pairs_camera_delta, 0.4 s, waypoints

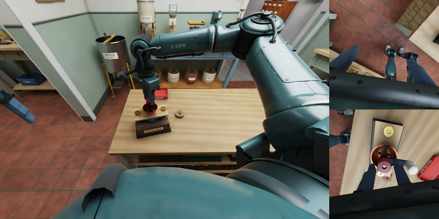R -68 -45 488, 0 70 72, -60 -58 56, 39. L -421 39 280, 0 70 72, 92 -28 27, 110. Base. Head -23 46. Camera 528, 0 -70 -72

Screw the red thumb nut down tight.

R: position x=+0 y=+0 z=+0 rotation rx=+0.1 ry=-35.9 rz=-36.9 | L: position x=+0 y=+0 z=+0 | base forward=+0 left=+0 turn_left=+0.0 | head pan=+0.1 tilt=+0.0
